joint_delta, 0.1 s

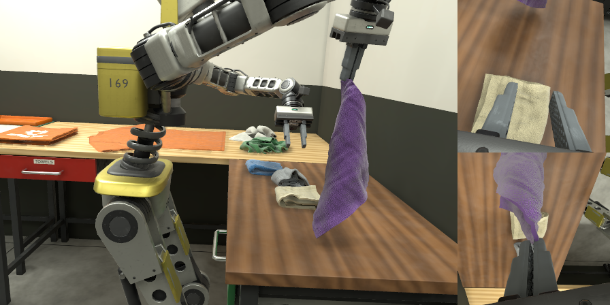R joints 117 39 -93 86 124 -97 123, 444 -144 1179, -9 27 -96, -95 -32 0, 3. L joints 66 60 -73 114 108 -56 -47, 397 107 975, 0 -71 -71, -100 -1 0, 36. Torso joints 435. Base. Camera 173 -966 1184, 2 97 -22, 100 -1 5

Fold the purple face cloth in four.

R495529501514523533536499 L501500500500500499501500 B500500500
